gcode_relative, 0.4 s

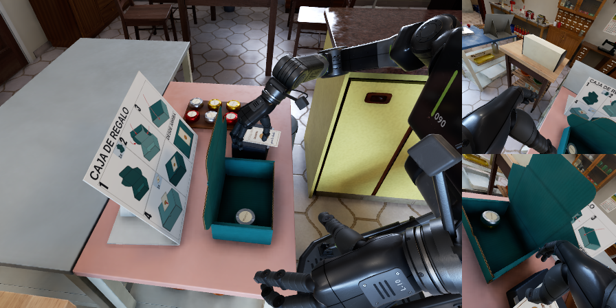R 454 -201 114, 2 1 -100, 94 34 2, 64, tips 15 7 124, 24 86 126, 6 86 125, -10 40 66, -21 39 60. L 440 248 336, 33 -65 -68, -76 -61 21, 96, tips 15 12 123, 21 -106 124, 4 -106 125, -13 -107 122, -28 -104 102. Base. Camera 523 415 687, -1 -70 -71, -100 3 -2

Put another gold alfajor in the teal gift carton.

T1 G91 G1 X-0.5 Y-87.4 Z-0.3 A-3.4 B-1.0 C3.5 S64.5
T2 G91 G1 X-0.5 Y-0.7 Z0.3
